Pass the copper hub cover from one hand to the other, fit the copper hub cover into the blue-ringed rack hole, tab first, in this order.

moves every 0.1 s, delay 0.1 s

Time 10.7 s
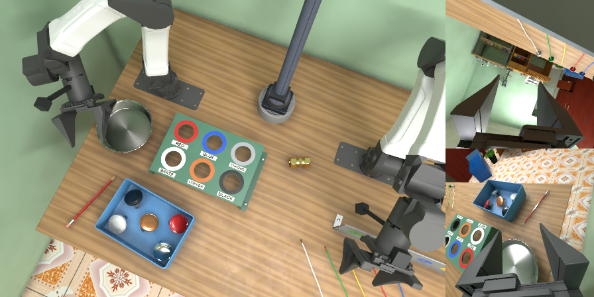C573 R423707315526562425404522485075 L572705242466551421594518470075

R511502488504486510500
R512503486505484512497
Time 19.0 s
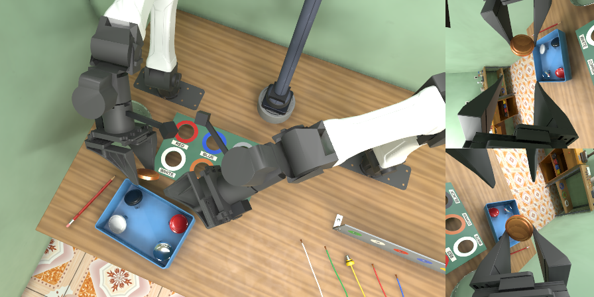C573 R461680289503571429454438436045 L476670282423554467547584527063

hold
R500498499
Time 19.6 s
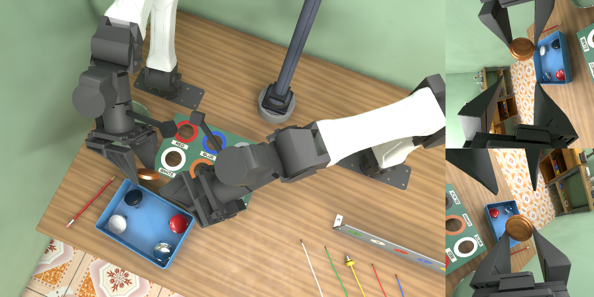C573 R461680289503571429454438436045 L475671283423554467548584527063

L492498509503492502500
L490499512504489502500
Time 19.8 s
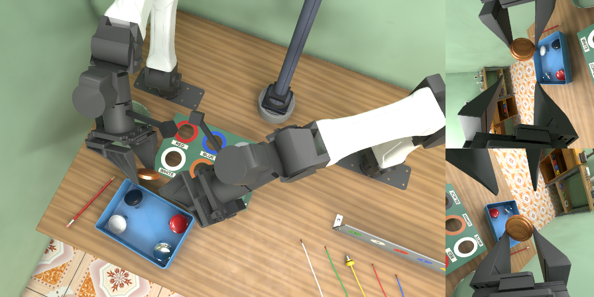C573 R461680289503571429454438436045 L474670284423554465546584529063

L489500513504489501500
L487502511503492500500
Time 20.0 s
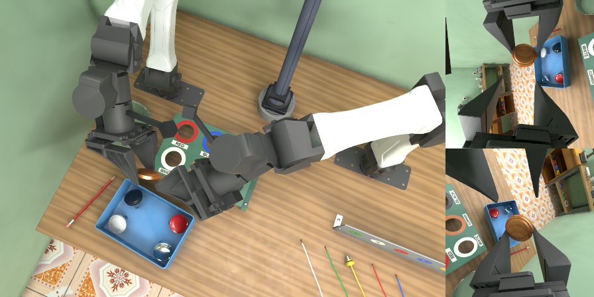C573 R461680289503571429454438436045 L472670286425554461543584534063

L486504508
L490504505501498499500
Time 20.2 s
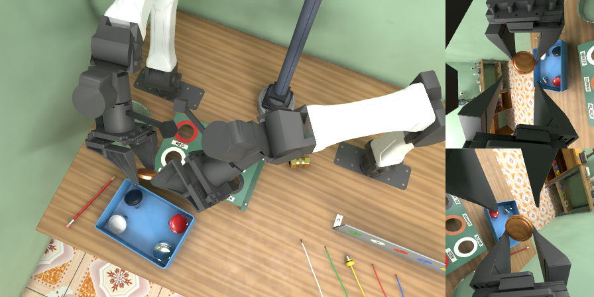C573 R461680289503571429454438436045 L470670288427554459541583537063

L495503502
L498502500
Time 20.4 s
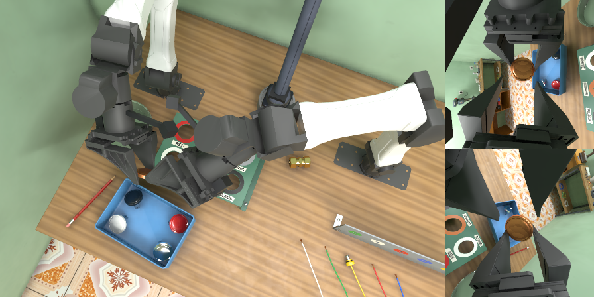C573 R461680289503571429454438436045 L468671289427555459541583538063

hold
hold
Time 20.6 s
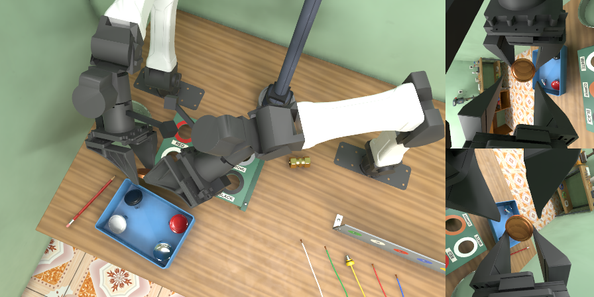C573 R461680289503571429454438436045 L468671289427555459541583538063

hold
L497503500
L495506501
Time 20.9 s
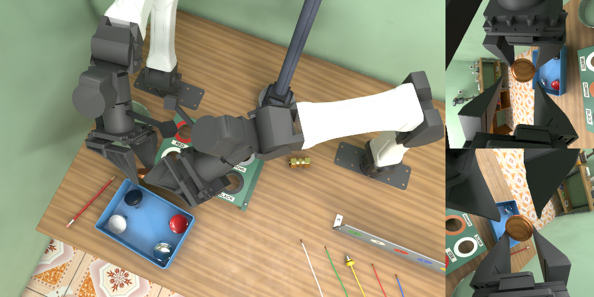C573 R461680289503571429454438436045 L467671289427555459541583538063

L493507501500498499500
L493505501
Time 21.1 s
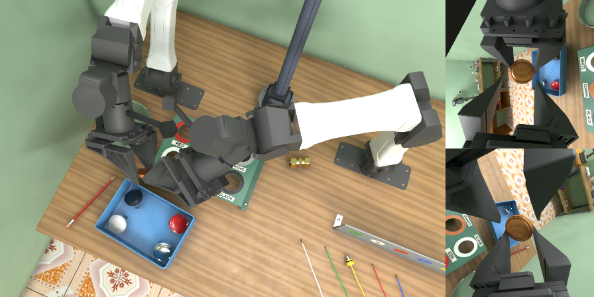C573 R461680289503571429454438436045 L467672290428556459542582538063

L494504501
hold
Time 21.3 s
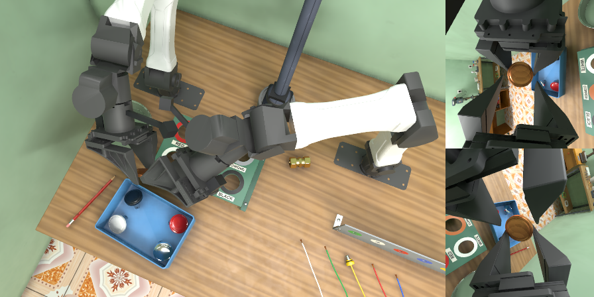C573 R461680289503571429454438436045 L465673290429556458542582539063

hold
hold
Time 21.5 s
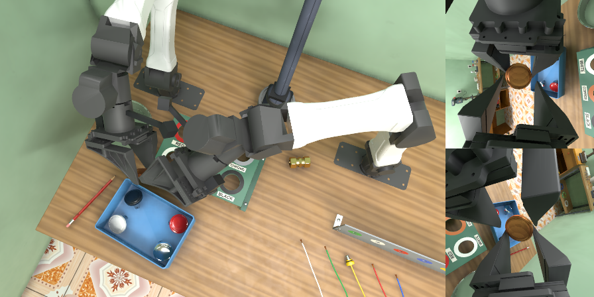C573 R461680289503571429454438436045 L465674290429556458542582539063

L498499499500499501496
hold
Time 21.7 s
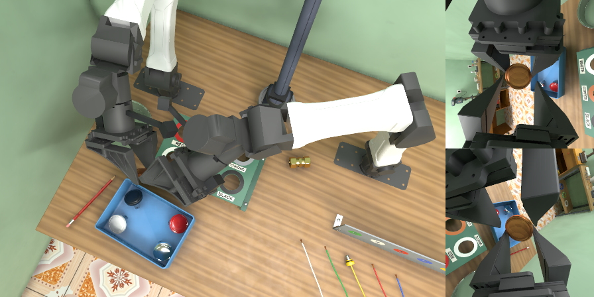C573 R461680289503571429454438436045 L465674290429556458542582539061

L499499499500499501496
hold
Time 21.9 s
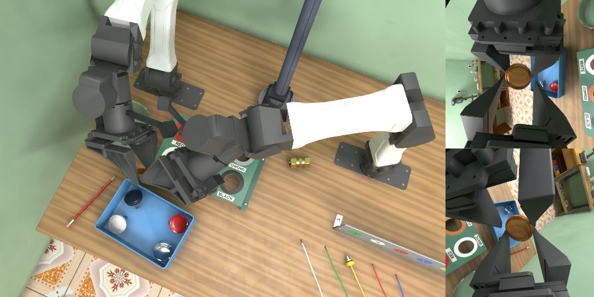C573 R461680289503571429454438436045 L465674290429556458542582539055

L499499500500500500496
hold
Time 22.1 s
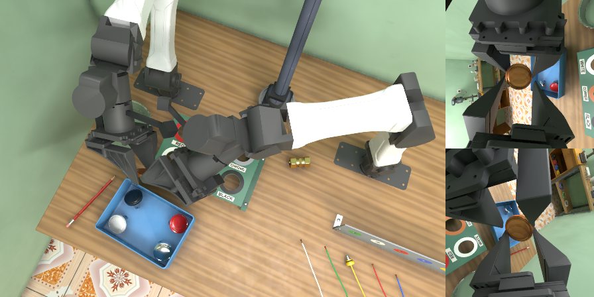C573 R461680289503571429454438436045 L465673290429556458541582539051

L500500500500500500496
hold
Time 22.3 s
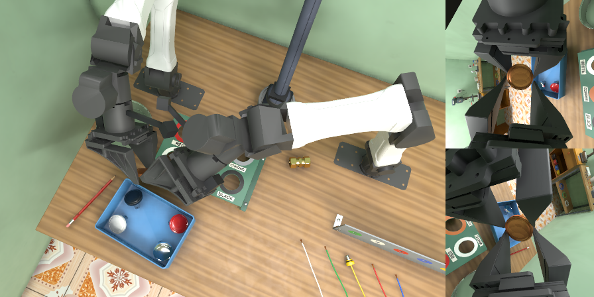C573 R461680289503571429454438436045 L465673290428555458541583539047

L500502500500500500496
hold
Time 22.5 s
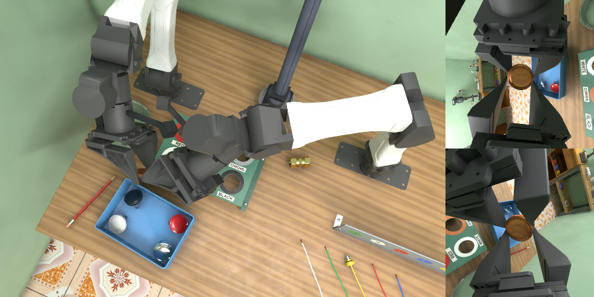C573 R461680289503571429454438436045 L465673290428555457541583539046

L500502500500500499496
hold
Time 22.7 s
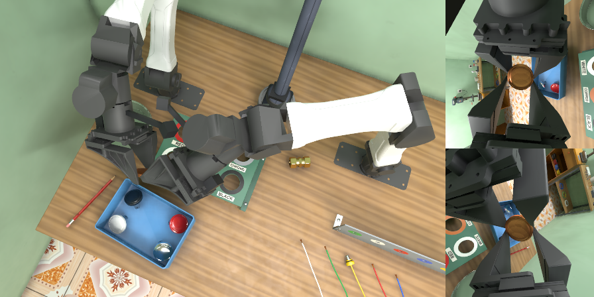C573 R461680289503571429454438436045 L464673290428555457541583539046

hold
R501498499499500499515
hold
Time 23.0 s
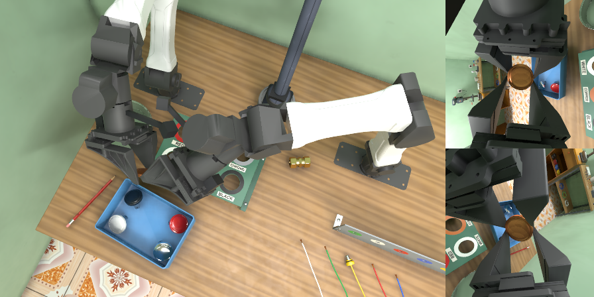C573 R461680289503571429454438436059 L464673290428555457541583539046

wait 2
R499498499 L502501500
R492501500 L510499500
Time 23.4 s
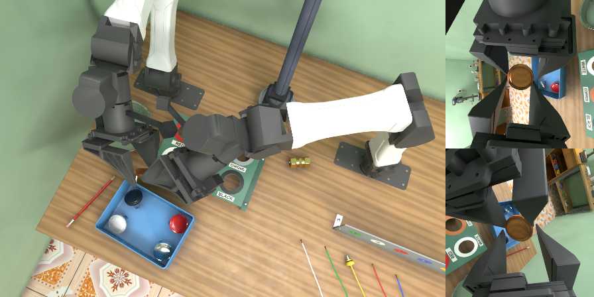C573 R461680289503571429454438436060 L465673290428555457541583539046

R482505502 L518498501501501498500
R470507507 L523504508505503495500
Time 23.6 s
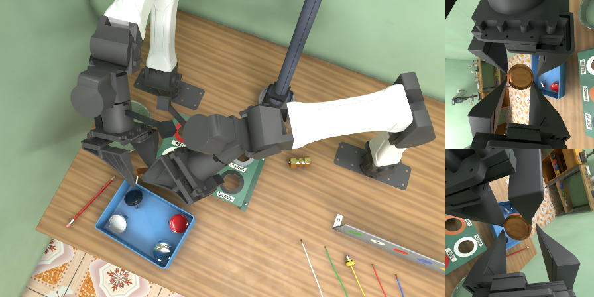C573 R459680290503571429453438437060 L467673290429556457541582539046

R462506511 L523512515509506491500
R464504513 L521518521512508488500
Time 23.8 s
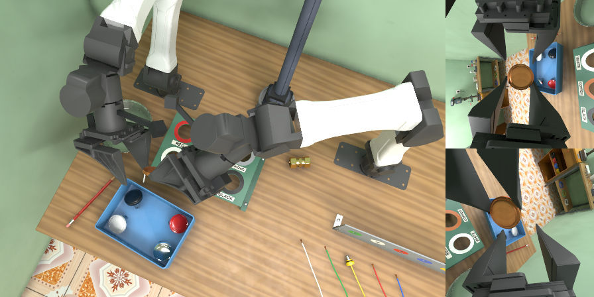C573 R453682291503570429453438437060 L471674291430560461545579540046

R471503513 L519519523513509487500
R482501510 L518519522514509487500
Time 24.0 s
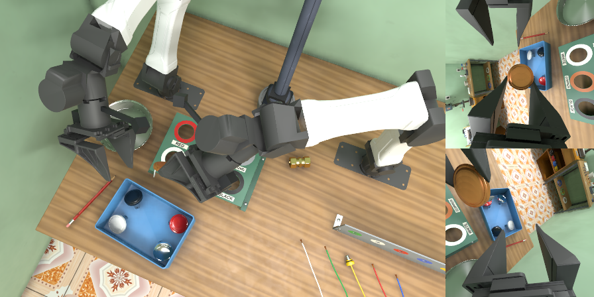C573 R446683293502570429453438437060 L475678296434569470555572543046

R491500506500499500500 L516521521514508487500
R497500503 L516523523513508487500
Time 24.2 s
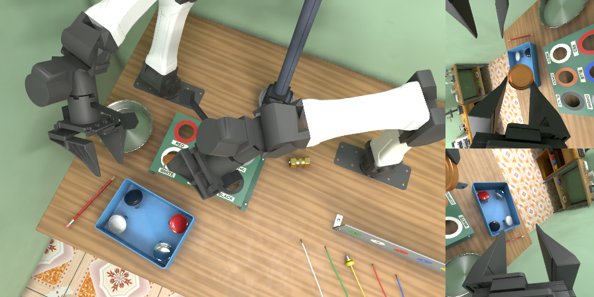C573 R443683295502570429453438437060 L478682300438576480563563546046

L516522524513508487500
L516522524513509487500
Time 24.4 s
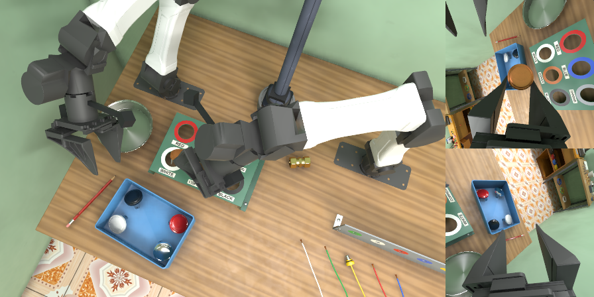C573 R442683295502570429454438437060 L481686304444583490570553547046

L516522524514509486500
L517521524514509486500
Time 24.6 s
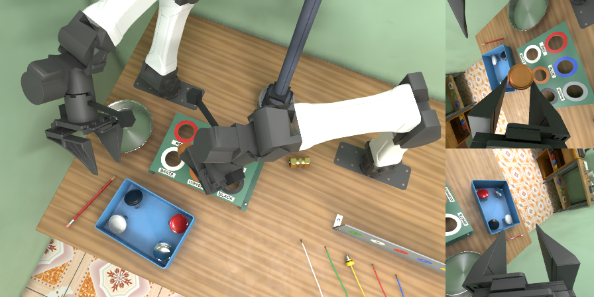C573 R442683295502570429454438437060 L484690308452588500577543547046

L517520523513509487500
L517522525513509487500
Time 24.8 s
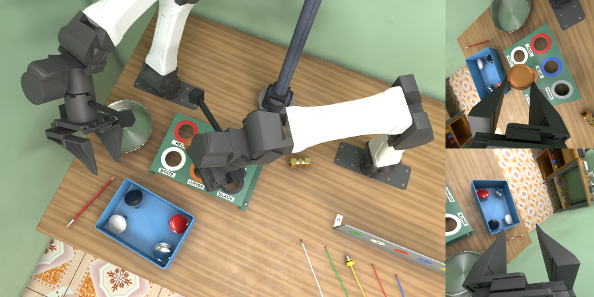C573 R442683295502570429454438437060 L487694313460591510583531546046

L517523525513509487500
L516524523513509487500
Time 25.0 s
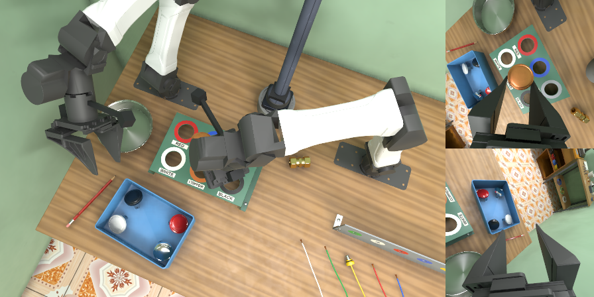C573 R442683295502570429454438437060 L491699317469593520588520543046

L515526522512509488500
L512527517509507491500
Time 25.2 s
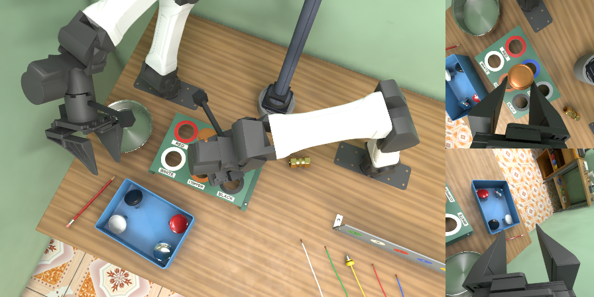C573 R442683295502570429454438437060 L493703321478593528592509539046

L508526510506504495500
L504519505
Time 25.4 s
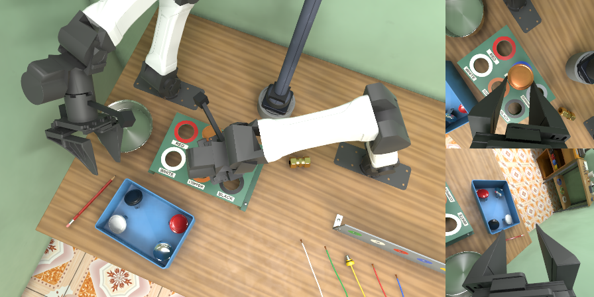C573 R442683295502570429454438437060 L496708324485593534593503536046

L501510503
hold
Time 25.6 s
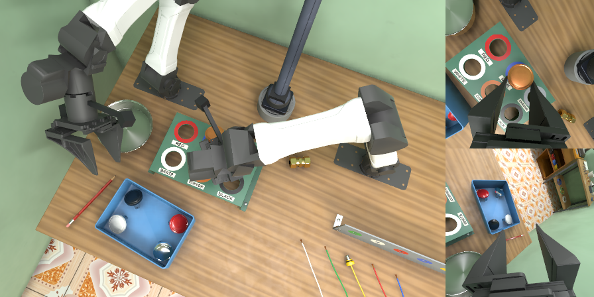C573 R442683295502570429454438437060 L496711324486593535594501535046

hold
hold
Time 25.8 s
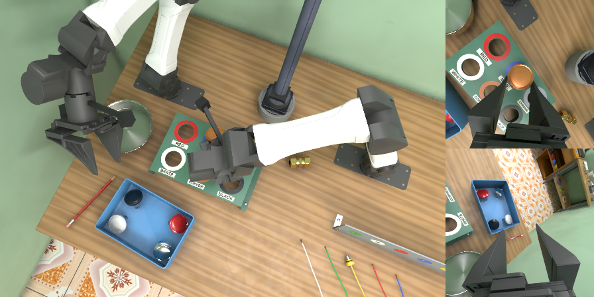C573 R442683295502570429454438437060 L496712324486593535594501535046

L499506500501500500500
L499511499501500499500
L499513499501500499500
